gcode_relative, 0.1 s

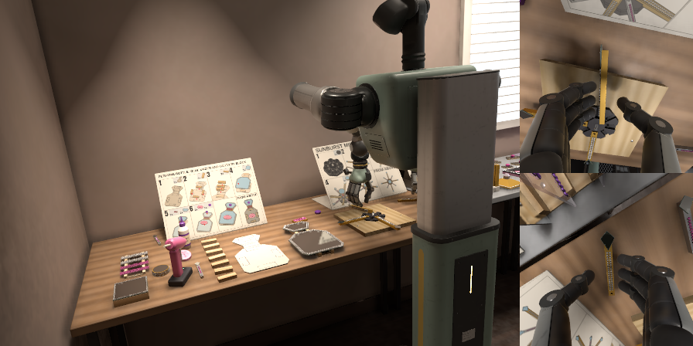R 427 -337 56, 0 0 -100, -91 41 0, 33, tips 0 -27 145, 23 25 147, 0 25 147, -23 25 147. L 416 -44 60, -1 0 -100, 15 -99 0, 31, tips 0 25 145, 23 -23 146, 0 -24 146, -23 -23 146. Base. Camera -875 784 605, 93 -28 -25, -31 -94 -10

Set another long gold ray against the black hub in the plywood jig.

T1 G91 G1 X0.0 Y0.0 Z0.0 A0.0 B0.0 C0.0 S33.6
T2 G91 G1 X-0.7 Y-0.8 Z-4.4 A0.0 B1.1 C0.4 S31.2
